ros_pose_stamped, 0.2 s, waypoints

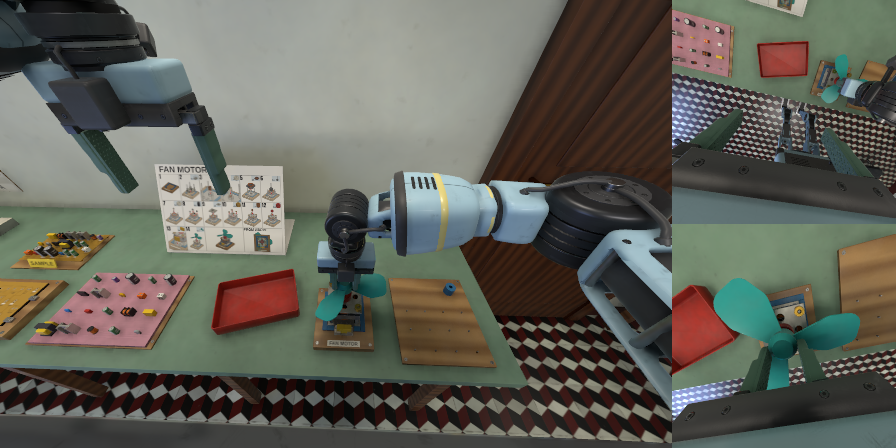R 436 -8 159, 2 0 -100, 0 -100 0, 37. L 375 212 462, 0 0 -100, 0 -100 0, 110. Base. Head 2 42. Camera 143 3 608, 74 3 -67, 3 -100 0
right_pose: {position: {x: 0.4361, y: -0.0078, z: 0.1589}, orientation: {x: 1.000, y: 0.000, z: 0.012, w: 0.001}}
right_gripper: {position: 0.0368}
left_pose: {position: {x: 0.3755, y: 0.2118, z: 0.4620}, orientation: {x: 1.000, y: 0.001, z: -0.001, w: 0.001}}
left_gripper: {position: 0.1100}
base: {forward: 0.0000, left: 0.0000, turn_left: 0.000}
head: {pan: 0.034, tilt: 0.734}

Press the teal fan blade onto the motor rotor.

right_pose: {position: {x: 0.4354, y: -0.0098, z: 0.1619}, orientation: {x: 1.000, y: 0.001, z: 0.004, w: 0.003}}
right_gripper: {position: 0.0269}
left_pose: {position: {x: 0.3769, y: 0.2119, z: 0.4633}, orientation: {x: 1.000, y: 0.001, z: 0.000, w: 0.001}}
base: {forward: 0.0001, left: 0.0000, turn_left: 0.000}
